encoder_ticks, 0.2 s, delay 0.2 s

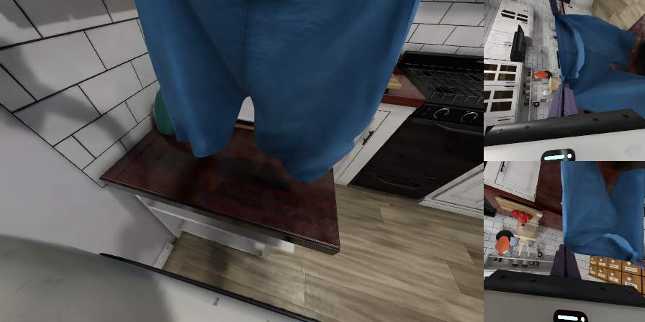R joints 121 38 -54 112 -101 97 -124, 454 -105 1389, 85 29 -44, -32 95 0, 3. L joints -23 108 68 102 131 -55 97, 475 229 1389, 67 -67 -31, -40 3 -92, 3. Torso joints 357. Base. Head 14 49. Camera 146 19 1324, 64 16 -75, 25 -97 0
3427,2479,1432,3319,901,3153,636,3,1782,3279,2826,3209,3539,1425,3150,3,357,0,0,2048,2210,2601

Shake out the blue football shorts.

3429,2477,1431,3316,901,3156,634,3,1785,3276,2825,3213,3535,1425,3155,0,357,0,0,2048,2211,2599
